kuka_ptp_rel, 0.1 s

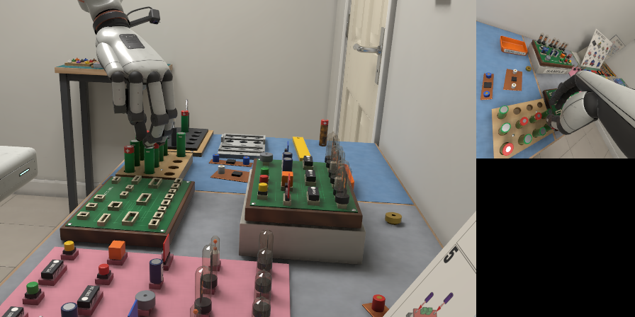R joints -1 -10 127 -53 49 59, 531 -73 96, 1 0 -100, 71 -70 1, 24, tips 21 44 176, 34 89 178, 9 89 178, -14 57 94, -30 56 85. Torso joints 366. Base. Camera 769 -942 338, -8 95 -31, 100 9 4

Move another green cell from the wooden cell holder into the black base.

PTP_REL {A1 -0.02, A2 0.22, A3 0.19, A4 -0.20, A5 -0.35, A6 0.52}
GRIP(23.5)
